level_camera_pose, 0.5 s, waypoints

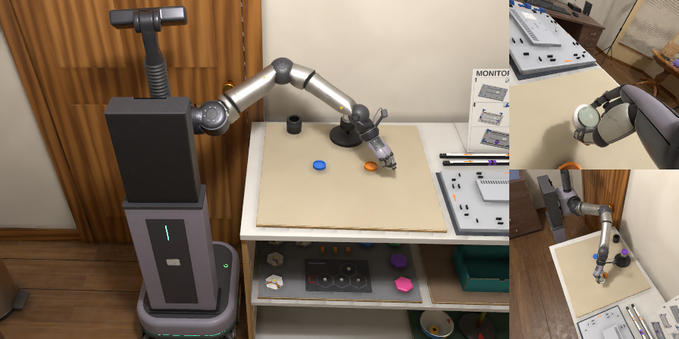R 416 1095 1312, 36 92 13, 34 0 -94, 25, tips 13 12 105, 13 64 105, 5 36 55, -9 34 50. Base. Camera 1174, -2 64 76, 100 3 0
R604774578536592513534500406025t500500500i500500500m500500500r500500500 B500500500

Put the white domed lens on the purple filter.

R590755611529593524563500422011t502523495i502478495m500500499r500501498
